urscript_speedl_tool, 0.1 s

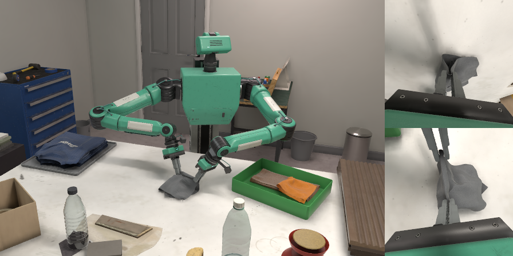R -55 814 1560, 25 89 -38, -60 -16 -78, 3. L 37 814 1487, -46 87 16, -59 -17 -79, 11. Base. Camera 1687, 1 35 94, 100 -2 0

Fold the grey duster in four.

speedl(in_tool([-0.010, -0.068, 0.023, 0.00, 0.00, 0.00]), a=5) # right
rq_move(255) # right
speedl(in_tool([0.017, -0.069, 0.023, -0.06, 0.04, 0.05]), a=5) # left
rq_move(241) # left
set_base([0.000, 0.000, 0.00])
